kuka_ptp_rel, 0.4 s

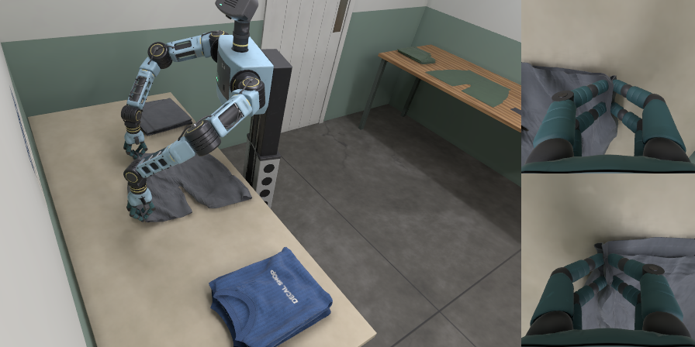R joints 77 18 -121 71 89 -54 -135, 491 -107 48, 0 0 -100, -98 -21 0, 0, tips 19 -10 128, 19 6 127, -19 8 128, -19 -8 128. L joints 80 42 -122 73 -86 51 45, 502 300 58, 0 0 -100, 97 23 0, 0, tips 19 10 128, 19 -6 127, -19 -8 128, -19 8 128. Torso joints 834. Base. Camera 504 1350 1148, -32 -70 -64, -94 33 12

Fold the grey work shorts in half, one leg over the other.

R: PTP_REL {A1 0.29, A2 0.19, A3 0.08, A4 0.37, A5 0.04, A6 -0.21, A7 0.08}
R: GRIP(0.0)
L: PTP_REL {A1 0.45, A2 0.44, A3 0.02, A4 0.66, A5 -0.15, A6 0.31, A7 0.18}
L: GRIP(0.0)
